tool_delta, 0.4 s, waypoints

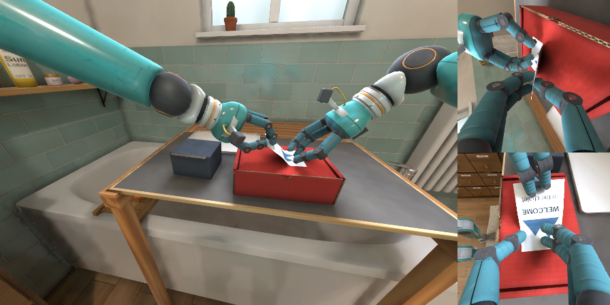R 169 172 329, -64 75 15, 18 -4 98, 22, tips 0 -20 146, 12 19 147, -12 18 146. L 94 146 347, 83 48 27, -51 86 4, 0, tips 0 7 146, 12 -6 147, -12 -8 146. Base. Head 4 27. Camera 280, 0 46 89, 100 0 0

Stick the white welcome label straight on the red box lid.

R494499505501499501501t500500500i500500500m500501500 L502499500475499510511t500510500i500491500m500492500 B500500500
